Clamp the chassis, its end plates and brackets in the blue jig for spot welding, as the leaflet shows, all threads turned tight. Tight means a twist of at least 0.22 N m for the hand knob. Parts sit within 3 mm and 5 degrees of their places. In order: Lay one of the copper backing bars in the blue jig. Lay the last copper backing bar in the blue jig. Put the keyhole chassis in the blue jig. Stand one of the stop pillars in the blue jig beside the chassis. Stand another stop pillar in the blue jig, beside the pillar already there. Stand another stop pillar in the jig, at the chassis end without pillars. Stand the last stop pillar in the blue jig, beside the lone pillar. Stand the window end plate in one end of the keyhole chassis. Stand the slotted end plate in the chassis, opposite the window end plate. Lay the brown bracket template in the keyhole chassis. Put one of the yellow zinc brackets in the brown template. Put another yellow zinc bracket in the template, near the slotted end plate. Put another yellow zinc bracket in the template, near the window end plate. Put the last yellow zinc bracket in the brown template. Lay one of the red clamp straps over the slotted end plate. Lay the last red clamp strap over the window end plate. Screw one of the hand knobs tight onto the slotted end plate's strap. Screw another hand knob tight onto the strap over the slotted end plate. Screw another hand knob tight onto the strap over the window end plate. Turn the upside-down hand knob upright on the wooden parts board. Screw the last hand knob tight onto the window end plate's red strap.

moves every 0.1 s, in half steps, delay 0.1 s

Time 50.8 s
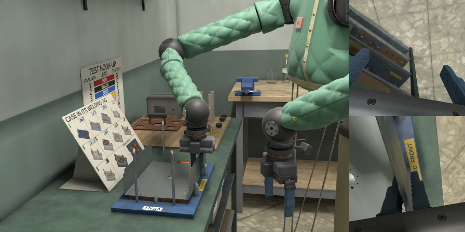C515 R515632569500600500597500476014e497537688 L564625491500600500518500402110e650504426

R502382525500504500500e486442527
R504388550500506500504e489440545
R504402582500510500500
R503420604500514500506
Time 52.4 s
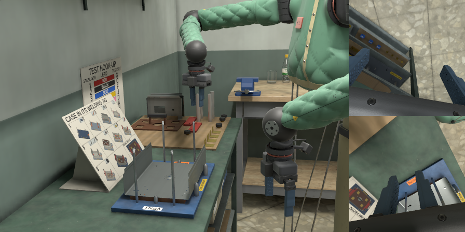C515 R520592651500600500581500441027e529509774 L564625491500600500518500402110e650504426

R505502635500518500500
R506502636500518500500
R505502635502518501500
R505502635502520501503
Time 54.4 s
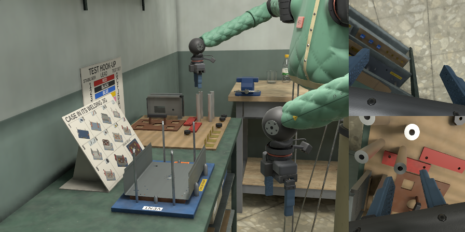C515 R527597785500600500529500404042e640494815 L564625492500600500518500402110e650504426

R502522501
R503506499
hold
hold
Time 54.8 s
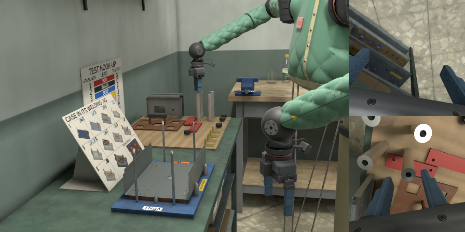C515 R527603787500600500528500404043e638495815 L564625492500600500518500402110e649504426

hold
hold
hold
hold
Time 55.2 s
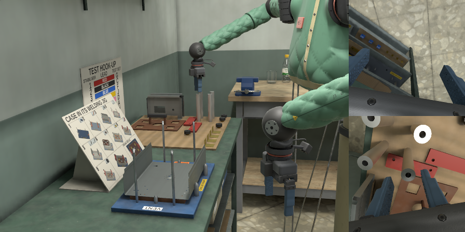C515 R527603787500600500528500404043e638495815 L564625492500600500518500402110e650504426

hold
R503496497
R504496495
hold
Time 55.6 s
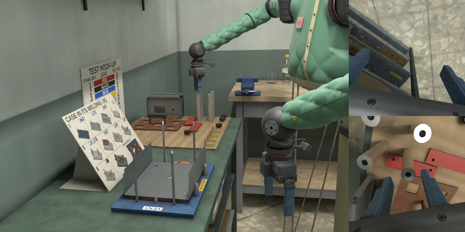C515 R527603787500600500528500404043e638495815 L564625492500600500518500402110e650504426

hold
hold
R501508498
R501520498
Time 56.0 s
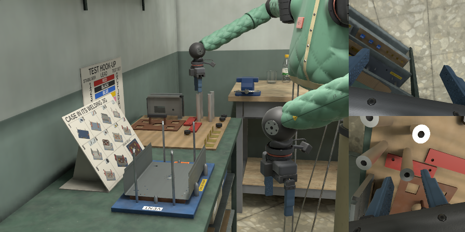C515 R527603786500600500528500404043e638495815 L564625492500600500518500402110e650504426

R501524498
R503524499
R503532499
R503540497
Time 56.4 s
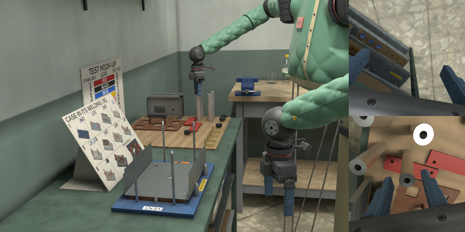C515 R527609786500600500528500404043e635495816 L564625492500600500518500402110e650504426

R503538497
R503528499e478510501
R502514501
hold
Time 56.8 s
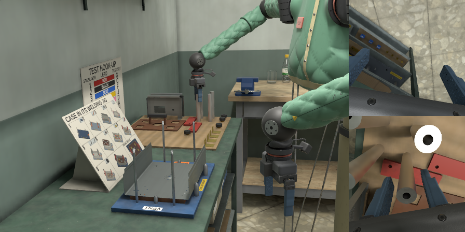C515 R527616786500600500528500404043e631495816 L564625492500600500518500402110e650504426

hold
R503496497500500500460
R503498497500500500460
R501498498500500500465
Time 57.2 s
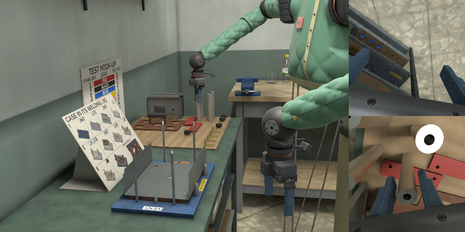C515 R527617786500600500528500404024e631496816 L564625492500600500518500402110e650504426

R503498499
hold
hold
R503478499
R502454496
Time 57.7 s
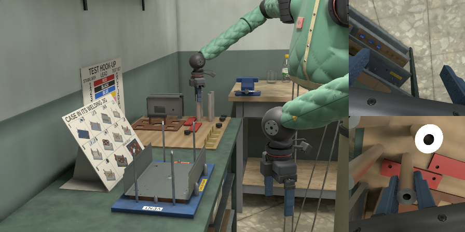C515 R527617786500600500528500404023e631496816 L564625492500600500518500402110e650504426

R500430491
R498418480500502500500e524500500
R493428447500504500500e500506500 Le489498500
R485448415500506500500e469510502
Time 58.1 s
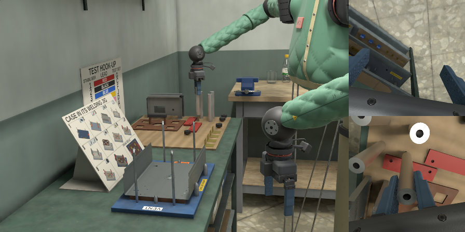C515 R526605785500600500527500404023e636495816 L564624492500600500518500402110e650505426

R475462391500506500500e443510501
R472468379500506500500
R473468377500506500500
R477466377497508501500
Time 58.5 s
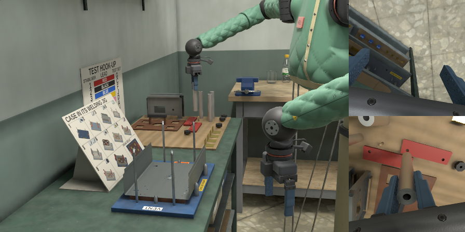C515 R521596764500600501523501403023e627497816 L564625492500600500518500402110e649504426

R478466375497508501500
R479466378500508500500
R476466374500508500500
R474466373500506500500
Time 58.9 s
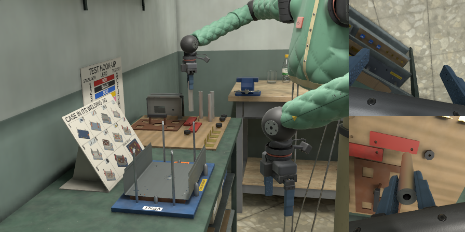C515 R515590739500600501517501402023e609498815 L564625492500600500518500402110e649504426

R474468375498506499500
R475468378498506499500
R475468376500508500500e370502452 Le492502499
R479468378500508500500
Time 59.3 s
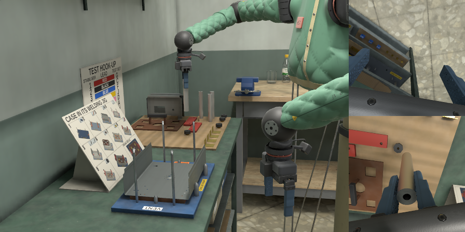C515 R508583712500600500513500401023e584500809 L564625491500600500518500402110e649504426

R476464374499508502500
R478468379499506502500
R476466379500506500500e375496422
R476468379498508499500e379494413
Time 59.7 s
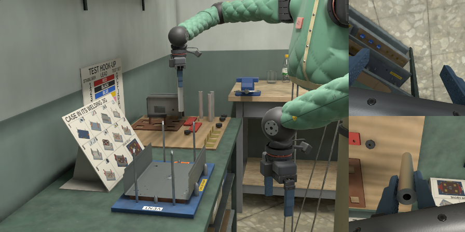C515 R502577687500600501507501400023e558500798 L564625491500600500518500402110e650504426

R474468380500508500500e382490405
R476468380499506502500e391494400
R476466379499506502500e397494396
R477466381497508501500e405488393
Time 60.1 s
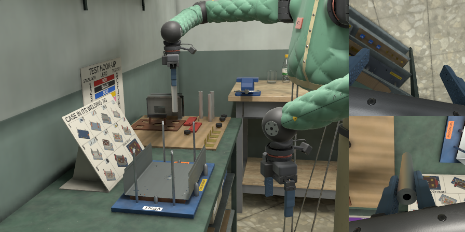C515 R495571661500600501502501400023e534498780 L564625491500600500518500402110e650504426

R475468376498508499500
R474470380500508500500
R476474380499506502500
R475476378499506502500e430494376
